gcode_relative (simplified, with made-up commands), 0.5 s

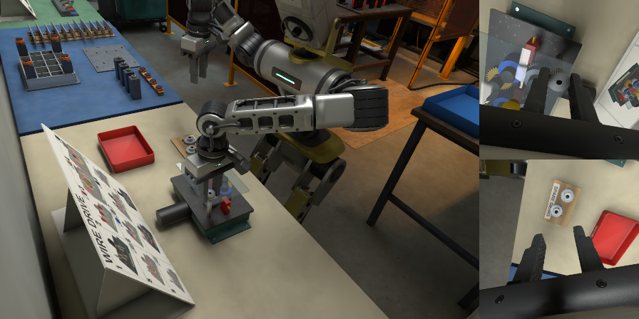R 322 -151 1094, 0 0 -100, 92 38 0, 36. L 494 143 953, -1 0 -100, 100 -1 -1, 25. Base. Camera 857 584 1517, -56 -55 -62, -75 65 10

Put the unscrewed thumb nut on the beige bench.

T1 G91 G1 X32.3 Y84.0 Z-39.9
T2 G91 G1 X-31.2 Y31.2 Z15.0 A0.0 B0.0 C0.2 S19.1
